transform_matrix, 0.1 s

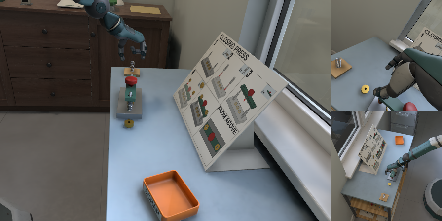R 713 34 141, 14 23 -96, 96 -29 7, 39, tips 15 10 125, 15 84 125, 6 44 74. Camera 287 -837 502, 49 71 -51, 85 -51 10
matrix: 0.261 0.955 0.140 0.713 0.931 -0.287 0.226 0.034 0.256 0.071 -0.964 0.141; gripper: 0.039; thumb: 0.015 0.010 0.125; index: 0.015 0.084 0.125; middle: 0.006 0.044 0.074

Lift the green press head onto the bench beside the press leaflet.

matrix: 0.371 0.904 0.210 0.698 0.862 -0.420 0.284 0.008 0.345 0.076 -0.936 0.148; thumb: 0.015 0.009 0.125; index: 0.015 0.084 0.126
